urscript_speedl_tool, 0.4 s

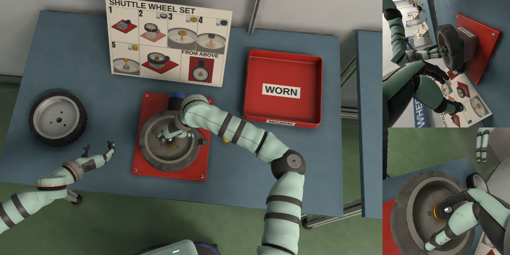R -50 1190 373, 19 98 3, -98 19 -12, 81, tips 13 -10 103, 20 89 104, 6 90 105. L -285 1141 332, -5 57 82, -100 1 -7, 52, tips 13 -7 105, 18 -71 105, 4 -72 105. Base. Camera 1324, 0 95 33, 100 0 0

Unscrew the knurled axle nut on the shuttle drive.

speedl(in_tool([0.045, -0.070, 0.013, 0.00, 0.00, 0.00]), a=5) # right
rq_move(13) # right
set_thumb([0.000, 0.000, 0.000]) # right
set_index([0.000, 0.000, 0.000]) # right
set_middle([-0.002, -0.003, 0.001]) # right
speedl(in_tool([0.000, 0.000, 0.000, 0.00, 0.00, 0.00]), a=5) # left
rq_move(90) # left
set_thumb([0.000, 0.000, 0.000]) # left
set_index([0.000, 0.000, 0.000]) # left
set_middle([0.000, 0.000, 0.000]) # left
set_base([0.000, 0.000, 0.000])
